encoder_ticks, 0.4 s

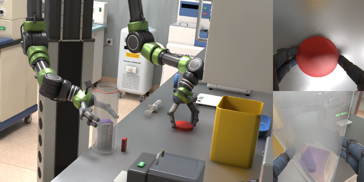R joints 4 2 79 77 -67 10, 634 -104 1017, 87 35 -35, 38 -93 0, 79, tips 0 -53 145, 12 42 146, -12 43 147. L joints 19 9 79 40 -93 67, 534 298 922, 17 1 -98, -1 -100 -1, 73, tips 0 44 145, 12 -46 147, -12 -46 146. Torso joints 816. Camera 2013 -704 1575, -85 44 -29, 44 89 8
2094,2074,2948,2920,1291,2167,79,0,-53,145,12,42,146,-12,43,147,2267,2152,2945,2502,985,2812,73,0,44,145,12,-46,147,-12,-46,146,816

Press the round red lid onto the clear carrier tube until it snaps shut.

2094,2074,2948,2920,1291,2166,64,0,-41,146,12,32,146,-12,34,146,2199,2149,3071,2513,924,2942,57,0,12,138,12,-17,143,-12,-19,143,816
